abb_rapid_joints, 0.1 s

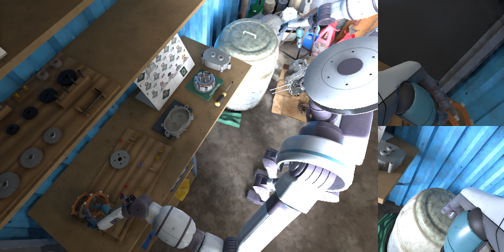R joints 62 140 -78 133 66 -11 48, 300 -653 151, 0 0 -100, 94 -35 0, 119, tips 21 -14 152, 30 130 154, 6 130 155. L joints 39 51 -5 90 -12 -48 144, 827 701 109, 96 2 -29, 2 -100 0, 7, tips 22 -48 153, 34 -68 155, 9 -81 155. Torso joints 447. Base. Camera 327 560 1185, 23 -37 -90, -89 -45 -5
T_ROB_R: MoveAbsJ [62.2,139.6,-78.3,132.6,65.6,-11.0,48.3], vmax, fine, tool0;
T_ROB_R: g_MoveTo 119.0;
T_ROB_R: Set_thumb [21.3,-13.6,151.9];
T_ROB_R: Set_index [29.9,129.6,153.6];
T_ROB_R: Set_middle [5.8,130.3,154.5];
T_ROB_L: MoveAbsJ [38.8,50.5,-4.9,90.4,-12.0,-48.1,144.4], vmax, fine, tool0;
T_ROB_L: g_MoveTo 6.7;
T_ROB_L: Set_thumb [21.5,-47.7,153.0];
T_ROB_L: Set_index [33.7,-68.2,155.1];
T_ROB_L: Set_middle [8.9,-81.3,155.0];
Set_torso [447.3];
Set_base [0.0,0.0,0.0];

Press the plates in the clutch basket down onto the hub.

T_ROB_R: MoveAbsJ [62.2,139.7,-78.3,132.6,65.6,-11.0,48.3], vmax, fine, tool0;
T_ROB_R: Set_thumb [21.2,-13.5,151.9];
T_ROB_L: MoveAbsJ [35.8,52.9,-2.7,94.1,-9.3,-49.5,143.6], vmax, fine, tool0;
T_ROB_L: g_MoveTo 24.2;
T_ROB_L: Set_thumb [21.5,-33.9,153.0];
T_ROB_L: Set_index [33.7,-81.7,154.5];
T_ROB_L: Set_middle [8.8,-82.4,154.2];
Set_base [0.0,0.1,0.0];
